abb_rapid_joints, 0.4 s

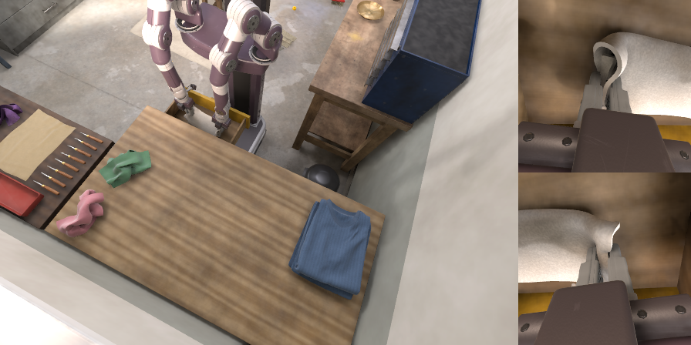R joints -4 46 82 59 131 10 -128, 272 -147 710, -3 12 -99, -1 -99 -12, 13. L joints -24 46 85 50 120 8 -97, 283 60 708, 0 -14 -99, -1 -99 14, 11. Torso joints 796. Base. Camera 876 496 1884, -36 -10 -93, -43 90 7
T_ROB_R: MoveAbsJ [-3.7,45.6,82.4,59.3,131.2,9.5,-127.6], vmax, fine, tool0;
T_ROB_R: g_MoveTo 12.9;
T_ROB_L: MoveAbsJ [-23.9,45.8,84.8,50.2,120.3,8.2,-97.2], vmax, fine, tool0;
T_ROB_L: g_MoveTo 10.6;
Set_torso [796.2];
Set_base [0.0,0.0,0.0];

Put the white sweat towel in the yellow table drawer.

T_ROB_R: MoveAbsJ [-5.0,48.1,84.3,53.7,132.9,7.8,-128.1], vmax, fine, tool0;
T_ROB_R: g_MoveTo 7.5;
T_ROB_L: MoveAbsJ [-24.9,49.7,84.3,46.4,120.8,6.5,-96.5], vmax, fine, tool0;
T_ROB_L: g_MoveTo 6.8;
Set_base [0.2,0.0,0.0];
